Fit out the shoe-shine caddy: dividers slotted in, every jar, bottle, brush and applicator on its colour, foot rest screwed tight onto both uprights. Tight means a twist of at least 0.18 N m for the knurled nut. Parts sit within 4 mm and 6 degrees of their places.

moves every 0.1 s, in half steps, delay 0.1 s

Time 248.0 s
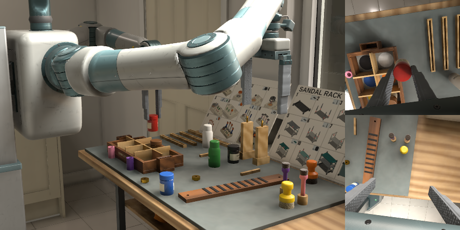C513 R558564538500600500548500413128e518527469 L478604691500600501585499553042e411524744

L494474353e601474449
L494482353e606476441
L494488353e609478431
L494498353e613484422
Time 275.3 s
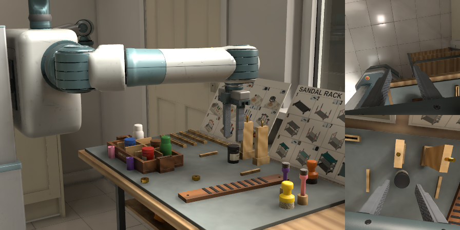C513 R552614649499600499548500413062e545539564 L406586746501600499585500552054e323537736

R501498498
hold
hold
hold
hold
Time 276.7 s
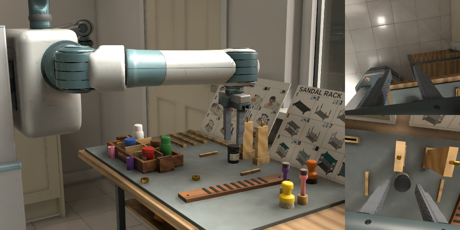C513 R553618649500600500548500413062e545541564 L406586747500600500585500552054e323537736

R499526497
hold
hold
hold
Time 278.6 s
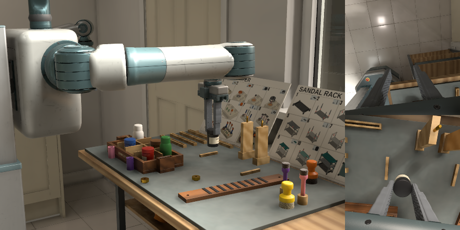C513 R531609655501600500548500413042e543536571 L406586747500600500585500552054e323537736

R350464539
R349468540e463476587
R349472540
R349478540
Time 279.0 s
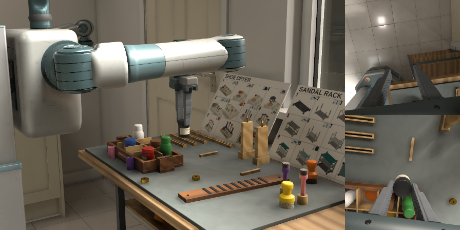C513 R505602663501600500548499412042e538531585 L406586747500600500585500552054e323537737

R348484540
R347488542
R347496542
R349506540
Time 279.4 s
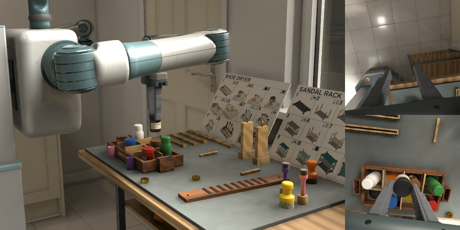C513 R479599670501600499548499412042e528528602 L406586747500600500585500552054e324537737

R366520535
R387534530
R425540517
R457538509
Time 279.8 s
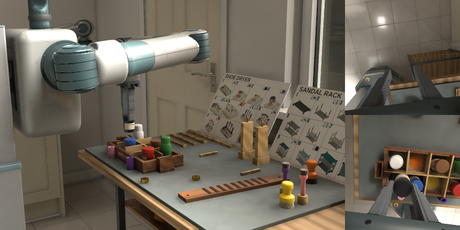C513 R454602678501600499548499412042e515530618 L406586747500600500585500552054e324537737

R485524501
hold
R499500497
hold
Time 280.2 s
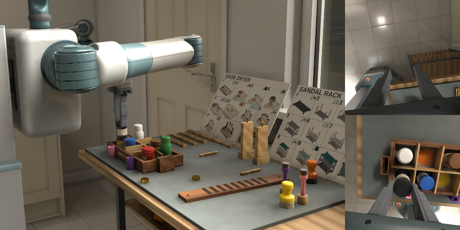C513 R449608679500600500548500412042e511533621 L406586747500600500585500552054e324537737

hold
R501516496
R503536497
R503554497
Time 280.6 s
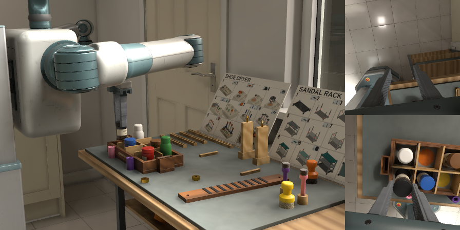C513 R449608679500600500548500413042e511534622 L406586747500600500585500552054e324537737

R501558498
R499548497
R499536497
R499518497
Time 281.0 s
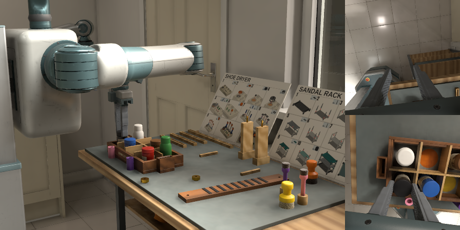C513 R450618679500600499548500413042e511540622 L406586747500600500585500552054e324537737

hold
hold
hold
R499498497502500501512
hold
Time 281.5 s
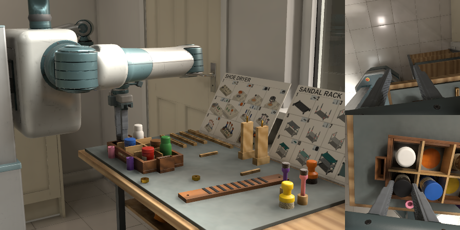C513 R449621679500600500548500413042e511541622 L406586747500600500585500552054e324537737

hold
hold
R501486496
R501466496
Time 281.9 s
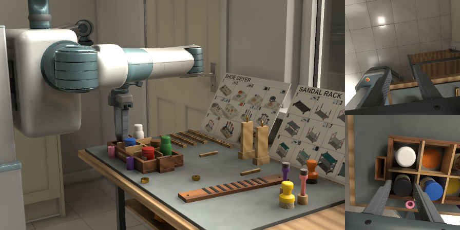C513 R449621679500600500548500413054e511542621 L406586747500600500585500552054e324537737

R510450489
R527446475
R556450451
R585458427
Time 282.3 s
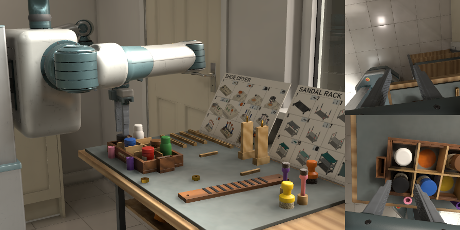C513 R451614678500600501548501413054e513537620 L406586747500600500585500552054e324537737

R606464409
R615470401
R616474399
R618478400e572482372
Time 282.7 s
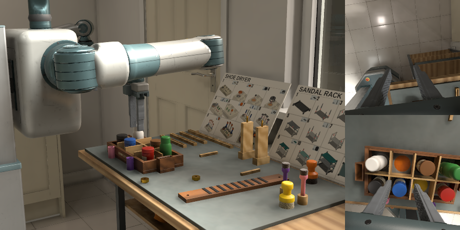C513 R468608664500600501548501412054e528533603 L406586747500600500585500552054e324537737

R618482400e566484364
R618484398e558486359
R617486396e547492358
R618488398e537492358
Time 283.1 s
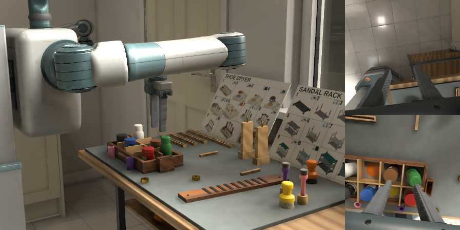C513 R489604647500600501548501413054e540530578 L406586747500600500585500552054e323537736

R618488398
R618490400
R618490398
R618492398
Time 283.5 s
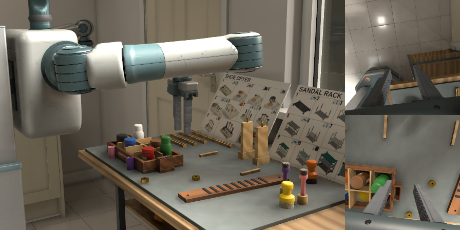C513 R510602629499600501549501413054e546529552 L406586747500600500585500552054e323538737

R618492398e495500370
R618494398
R618494398
R618498398
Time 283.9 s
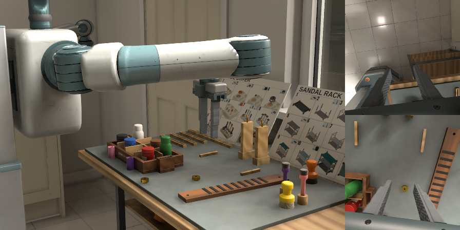C513 R531601612499600501549501413054e546530527 L406586747500600500585500552054e323537736

R618498398
R618500398e477502418
R618502398
R620504399
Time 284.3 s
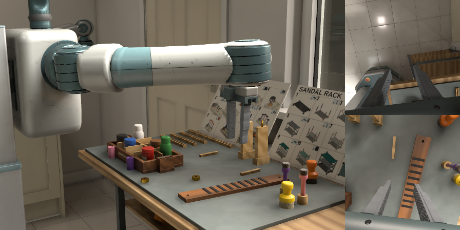C513 R552601594499600501549501413054e542532509 L406586747500600500585500552054e323537736

R614508403
R606512409
R586516425
R565520446
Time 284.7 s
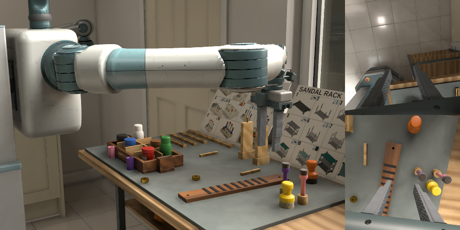C513 R572602577499600501548501413054e538533499 L406586746500600500585500552054e323537736

R539516466
R518510483
hold
hold
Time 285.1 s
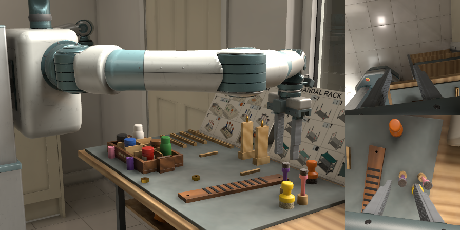C513 R581606570499600501549501413054e537535497 L406586746500600500585500552054e323537736

hold
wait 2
R497498501
hold
R497498501
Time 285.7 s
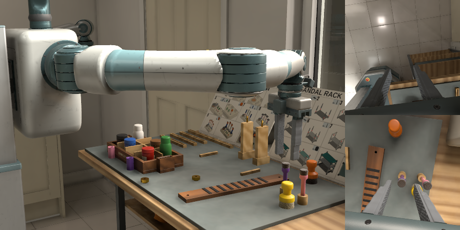C513 R581606570500600500548501413054e537535497 L406586746500600500585500552054e323537736

hold
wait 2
R496518499
R494538498e501510503
R494556498e501516503
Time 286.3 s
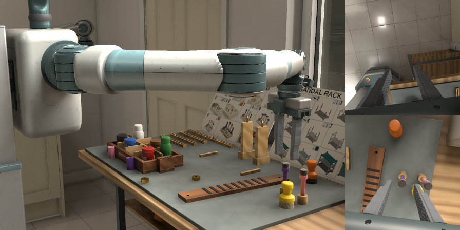C513 R581606570500600501548501413054e537535497 L406586746500600500585500552054e323537736

R497560497e503518505
R499556497
R499544497
R498526499
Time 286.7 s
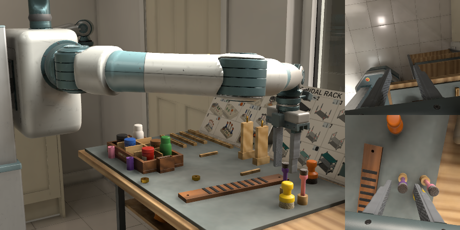C513 R581616570500600500548501413054e538538497 L406586746500600500585500552054e323537736

hold
hold
hold
R499498497501500498464
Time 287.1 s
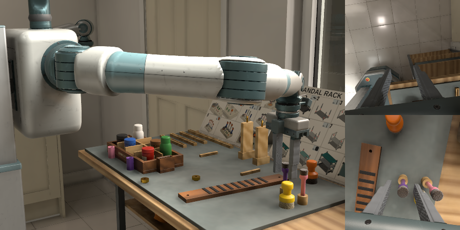C513 R581620570500600500548501413054e538539497 L406586746500600500585500552054e323537736

hold
hold
hold
R498494499
R498474499500500500495
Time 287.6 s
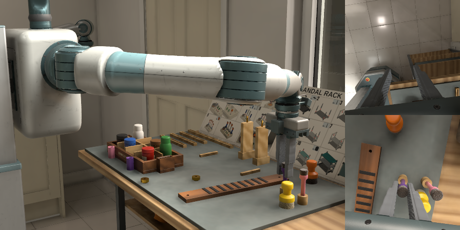C513 R581620570500600501548500412022e537539497 L406586746500600500585500552054e323537736

R496454501
R488442504
R470444513
R435448531
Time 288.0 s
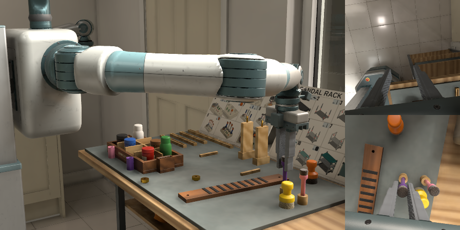C513 R580614570501600501548500413022e537537496 L406586746500600500585500552054e323537736

R401452549
R376456562e507478517
R365460569499500502500e514476534
R359464569
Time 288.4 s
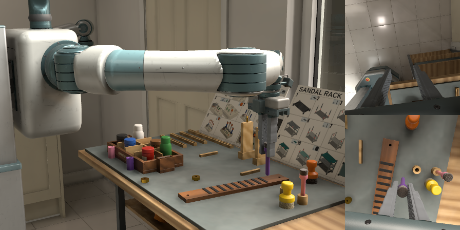C513 R566605578501600501548500412022e537534497 L406586746500600500585500552054e323537737

R358468571
R359472569
R358474571e525478582
R358476571
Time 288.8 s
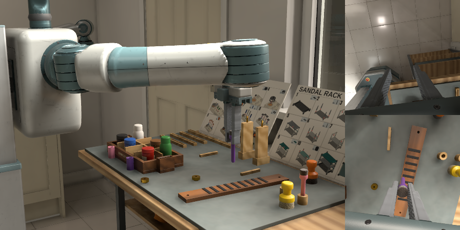C513 R542600590501600500548499412022e541531505 L406586747500600500585500552054e323537736

R356478572
R356482572
R356484570e516474636
R356488570e509476649
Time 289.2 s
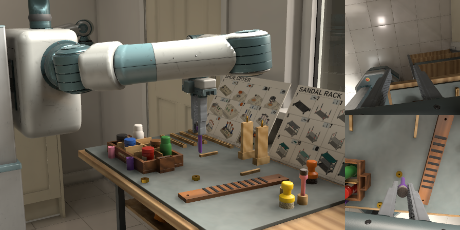C513 R517596603501600500548499412022e545526523 L406586747500600500585500552054e323537737

R356490570e499474660
R356496572e490480669
R356502572
R356512570
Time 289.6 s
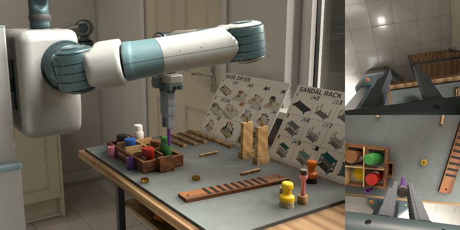C513 R492594616501600500548499412022e546521551 L406586747500600500585500552054e323537737

R361522568
R382542558
R407556545e454536620
R443560525
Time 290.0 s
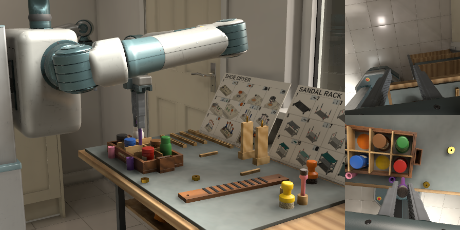C513 R468598628501600500548499412022e538522582 L406586747500600500585500552054e324537737

R473550510
R491532501
R499514497
hold
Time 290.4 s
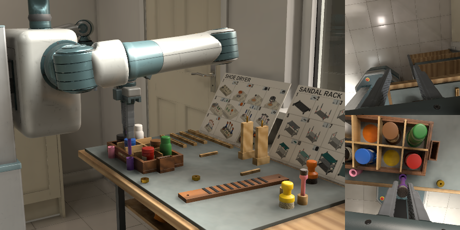C513 R461607632500600500548500412022e535528591 L406586747500600500585500552054e324537737

hold
hold
hold
R501498496
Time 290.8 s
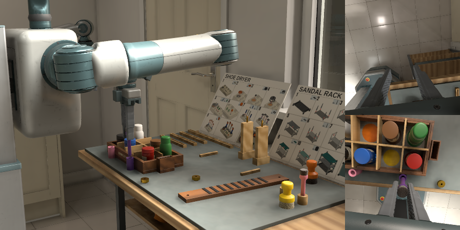C513 R461608632500600500548500412022e534529591 L406586747500600500585500552054e323537737

hold
R501498496
hold
hold
R499500497
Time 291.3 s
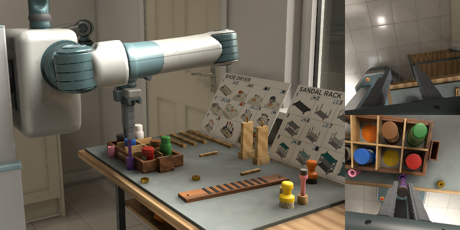C513 R461608632500600500548500412022e535529591 L406586747500600500585500552054e324537737

R499506497
R498510499
R498512499
R499512497
R499512497
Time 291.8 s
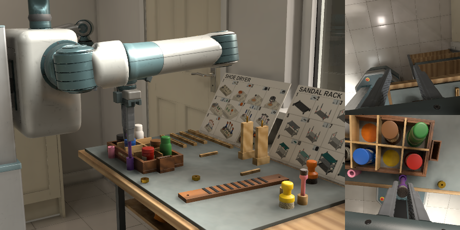C513 R461609632500600500548500412022e535530591 L406586747500600500585500552054e324537737

R499514497
R499514497
R499514497
R499512497
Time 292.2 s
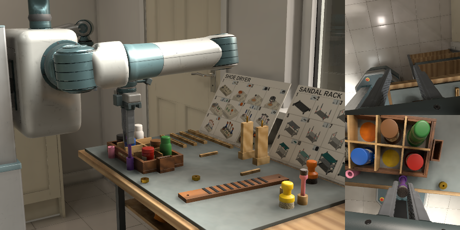C513 R461612632500600500548500412022e535532592 L406586747500600500585500552054e324537737

R499512497
R499512497
R499512497
R499512497
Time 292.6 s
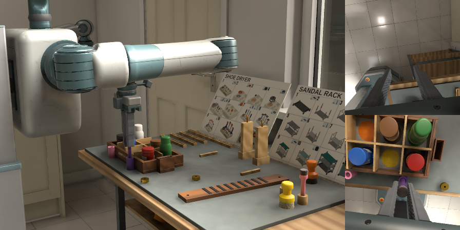C513 R461614632500600500548500412022e535534592 L406586747500600500585500552054e324537737

R499512496
R499510496
R501506498
R501502498
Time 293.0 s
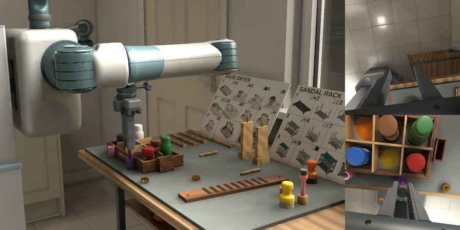C513 R461617632500600500548500412022e535536592 L406586747500600500585500552054e324537737

hold
hold
R499500497500500500532
hold
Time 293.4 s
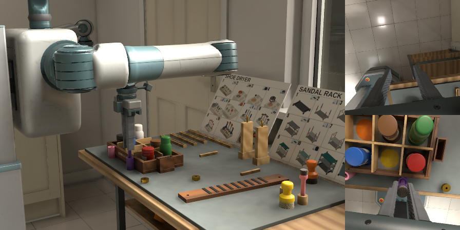C513 R461617632500600500548500412024e535536592 L406586747500600500585500552054e324537737

R499498497
hold
R501486498
R501462498
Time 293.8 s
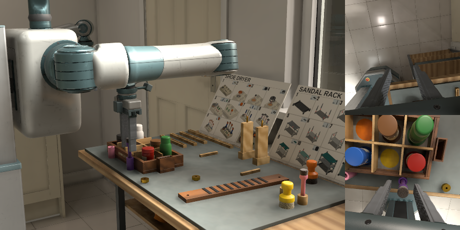C513 R461617632500600500548500412054e535536592 L406586747500600500585500552054e324537737

R503442497
R506434496
R528440491
R565452482e528458427
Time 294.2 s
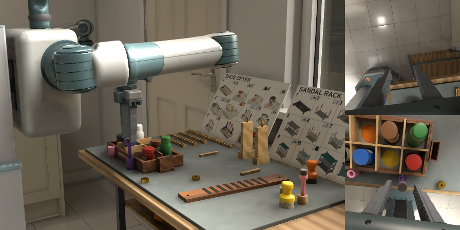C513 R462608632500600500548500412054e535531591 L406586747500600500585500552054e324537737

R604466472
R632478464
R645486462
R650492461
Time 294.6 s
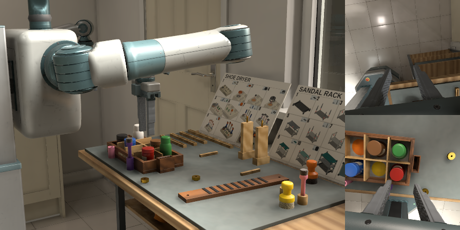C513 R480602627500600500548500412054e541525574 L406586747500600500585500552054e324537737

R650496461
R650500461e513506378
R650502461
R650502461
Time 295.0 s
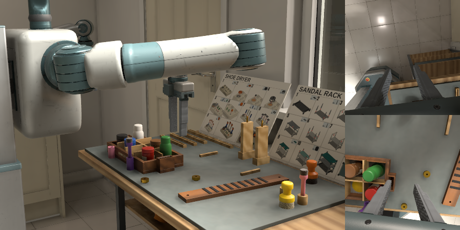C513 R507602621499600500548500412054e546527548 L406586747500600500585500552054e323537736

R651504460
R652506462
R652508462
R650510461e496510456
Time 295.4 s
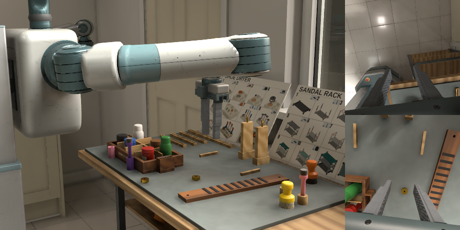C513 R534603615499600500548500412054e546529532 L406586747500600500585500552054e323537736

R650510461e496508467
R650510461e497508478
R649512463e500512494
R649514463e502512507
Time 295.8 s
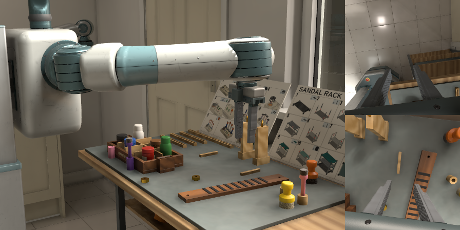C513 R560605608499600500548501412054e546531525 L406586747500600500585500552054e323537736

R651516464
R651520464
R644520466
R635522469
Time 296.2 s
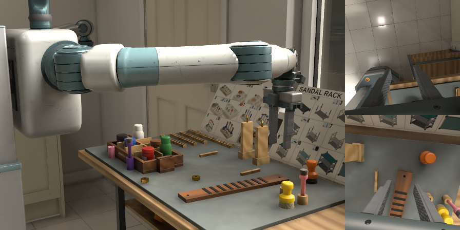C513 R587608602499600500548501412054e546533526 L406586747500600500585500552054e323537736

R614524475
R584526482
R552522488
R527512496
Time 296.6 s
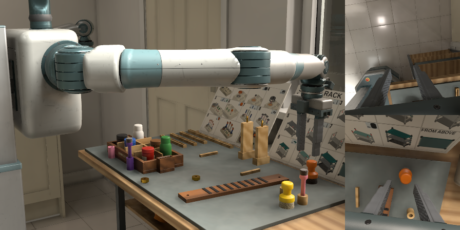C513 R606612597499600500548501412054e547537535 L406586747500600500585500552054e323537736

hold
hold
hold
hold
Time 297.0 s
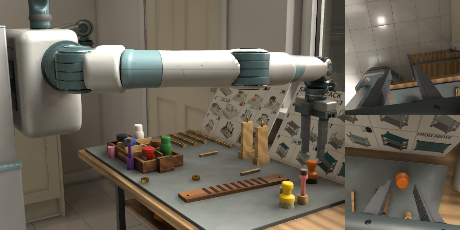C513 R608613597500600500548500412054e547538537 L406586747500600500585500552054e323537736

hold
hold
R496498499
hold
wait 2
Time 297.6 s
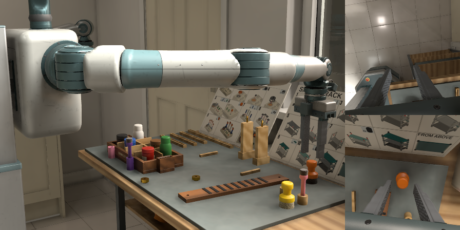C513 R608613597500600500548500412054e547538537 L406586747500600500585500552054e323537736

R499522497
R499542497
R499556497
R498550499
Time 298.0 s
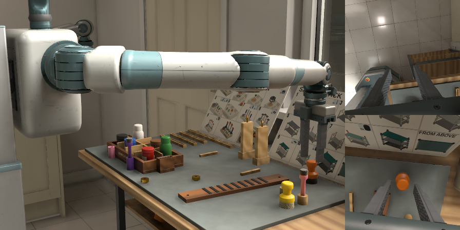C513 R608618597500600500548500412054e547540537 L406586747500600500585500552054e323537736

R498532499
hold
hold
hold
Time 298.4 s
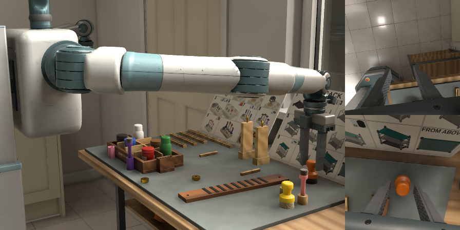C513 R608623597500600500548500412054e547543538 L406586747500600500585500552054e323537736

R499500497500500500472
hold
hold
hold
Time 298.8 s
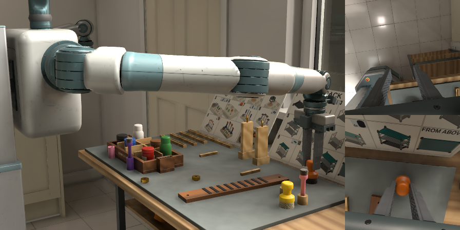C513 R608623597500600500548500412031e547543538 L406586747500600500585500552054e323537736

R494492500
R484478505
R460462520
R426454539
R397452556
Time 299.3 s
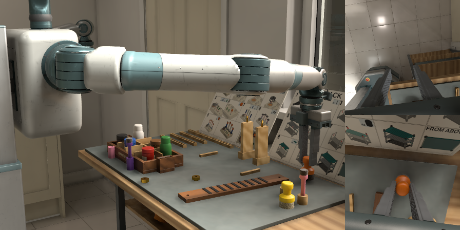C513 R604620599500600500548500412031e547542537 L406586747500600500585500552054e323537736

R379456565e500470494 Le502498501
R371460571e500470506
R368464572
R368466572
